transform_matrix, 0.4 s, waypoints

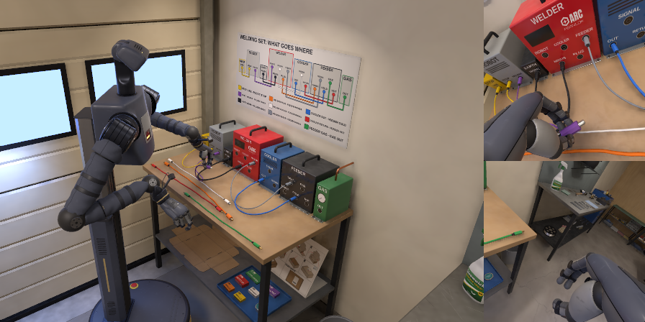R 289 -201 985, 16 10 -98, 86 -50 9, 23, tips 15 28 124, 24 66 126, 6 66 125, -10 41 66, -22 39 60. L 332 383 967, 2 -20 -98, -50 -85 16, 10, tips 14 -34 125, 24 -60 126, 6 -60 126, -10 -43 56, -22 -42 50. Base. Camera 505 -1532 1938, 1 90 -44, 100 0 3
right matrix: 0.483 0.861 0.158 0.289 0.859 -0.501 0.105 -0.201 0.169 0.085 -0.982 0.985; gripper: 0.023; thumb: 0.015 0.028 0.124; index: 0.024 0.066 0.126; middle: 0.006 0.066 0.125; ring: -0.010 0.041 0.066; little: -0.022 0.039 0.060
left matrix: 0.863 -0.504 0.025 0.332 -0.489 -0.848 -0.205 0.383 0.124 0.164 -0.979 0.967; gripper: 0.010; thumb: 0.014 -0.034 0.125; index: 0.024 -0.060 0.126; middle: 0.006 -0.060 0.126; ring: -0.010 -0.043 0.056; little: -0.022 -0.042 0.050
base: 0.000 0.000 0.000

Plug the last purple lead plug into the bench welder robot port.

right index: 0.024 0.065 0.126; middle: 0.007 0.066 0.125; ring: -0.010 0.041 0.065; little: -0.021 0.039 0.060
left matrix: 0.991 -0.097 0.097 0.338 -0.066 -0.956 -0.284 0.437 0.120 0.275 -0.954 0.966; gripper: 0.000; thumb: 0.017 -0.056 0.117; index: 0.022 -0.049 0.122; middle: 0.005 -0.049 0.121; little: -0.021 -0.041 0.051
